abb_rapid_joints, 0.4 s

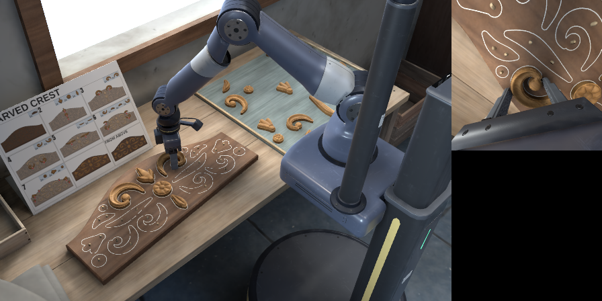R joints -38 63 75 0 41 156, 466 313 41, 0 0 -100, -88 47 0, 67. Torso joints 572. Base. Camera -441 917 1136, 53 -48 -70, -67 -74 0
MoveAbsJ [-37.6,63.2,75.5,-0.3,41.1,155.7], vmax, fine, tool0;
g_MoveTo 66.9;
Set_torso [571.6];
Set_base [0.0,0.0,0.0];

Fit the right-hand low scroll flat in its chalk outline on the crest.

MoveAbsJ [-36.2,58.4,77.7,-0.3,43.7,149.8], vmax, fine, tool0;
g_MoveTo 73.9;
Set_base [0.3,-0.2,0.0];
